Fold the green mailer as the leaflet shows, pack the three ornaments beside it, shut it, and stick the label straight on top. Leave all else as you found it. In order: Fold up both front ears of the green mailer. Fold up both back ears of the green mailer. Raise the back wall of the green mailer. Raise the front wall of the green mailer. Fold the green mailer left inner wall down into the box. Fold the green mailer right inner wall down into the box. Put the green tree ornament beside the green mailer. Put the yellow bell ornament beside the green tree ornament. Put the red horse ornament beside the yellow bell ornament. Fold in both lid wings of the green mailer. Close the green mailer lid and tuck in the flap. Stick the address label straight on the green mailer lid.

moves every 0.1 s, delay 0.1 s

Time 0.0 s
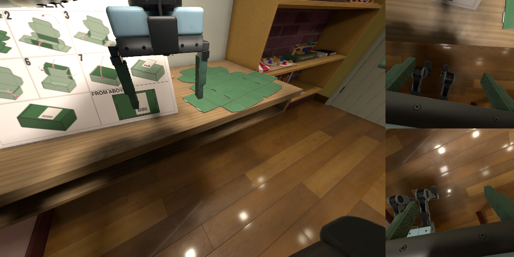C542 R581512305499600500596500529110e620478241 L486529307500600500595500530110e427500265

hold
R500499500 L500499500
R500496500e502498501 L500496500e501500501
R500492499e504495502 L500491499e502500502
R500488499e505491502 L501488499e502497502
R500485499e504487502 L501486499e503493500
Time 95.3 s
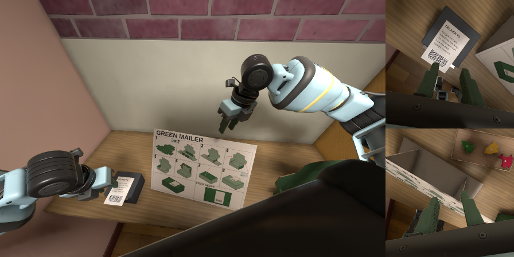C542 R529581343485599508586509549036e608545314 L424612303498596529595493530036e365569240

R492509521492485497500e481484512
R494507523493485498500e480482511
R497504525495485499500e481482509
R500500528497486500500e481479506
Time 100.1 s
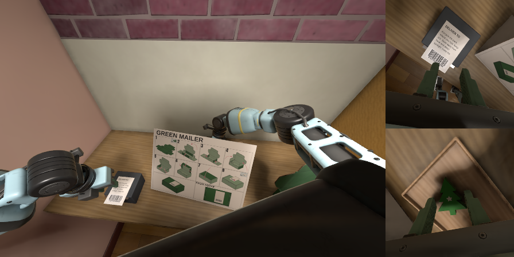C542 R531655375491599491545512589047e575561327 L424612303498596529595493530036e365569241

hold
R500501499500500500497
hold
R500501500499500500497
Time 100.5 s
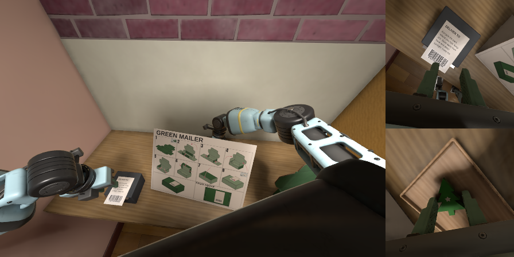C542 R531655375492599491545511589041e575561327 L424612303498596529595493530036e365569240

hold
R500501499500500501497
R500501499
hold
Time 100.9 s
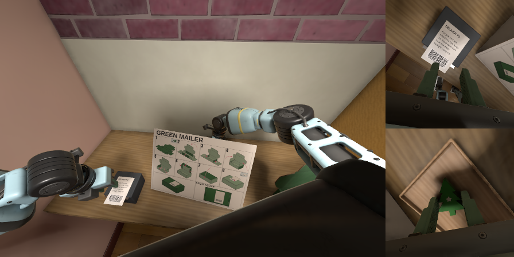C542 R531655375491599491545512589037e575561327 L424612303498596529595493530036e365569240

hold
R501493500e500492502
R501478500
R504459499
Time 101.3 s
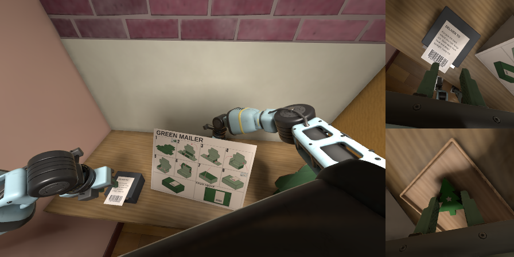C542 R531654375491599491545512589037e576560327 L424612303498596529595493530036e365569240

R512445496500501499500
R523440493500502499500e535462491
R533442489499503500500e542464485
R540446486499504500500e546470479
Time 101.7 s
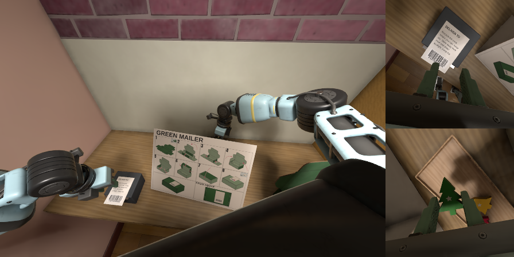C542 R536633373491599492546511588037e587546325 L424612303498596529595493530036e365569240

R542448485499504500500e545476475
R543449483500505500500e544480470
R543452478501507499500
R542456471501508499500
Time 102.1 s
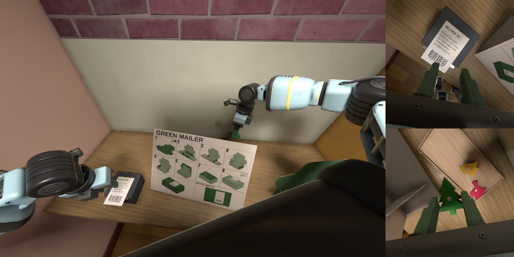C542 R554610366490599492552512585037e607534314 L424612303498596529595493530036e365569240

R542463462502510499500
R540469456503512499500
R537475450504514499500
R536479446505514499500
